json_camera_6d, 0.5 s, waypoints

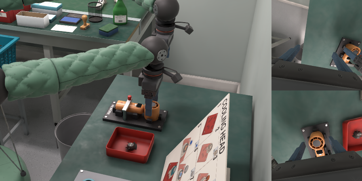R 55 49 1262, -1 83 55, -27 53 -80, 79. L 102 -107 1376, -1 83 55, -27 53 -80, 110. Camera 801, 1 -83 -55
{"right": {"position": [0.055, 0.049, 1.262], "rotation": [0.962, 0.156, -0.225, -0.274, 0.528, -0.804], "gripper": 0.079}, "left": {"position": [0.102, -0.107, 1.376], "rotation": [0.962, 0.159, -0.220, -0.271, 0.531, -0.803], "gripper": 0.110}}

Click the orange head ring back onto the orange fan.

{"right": {"position": [0.055, 0.040, 1.256], "rotation": [0.962, 0.161, -0.222, -0.274, 0.529, -0.803], "gripper": 0.079}, "left": {"position": [0.102, -0.106, 1.377], "rotation": [0.962, 0.160, -0.220, -0.272, 0.530, -0.803], "gripper": 0.110}}
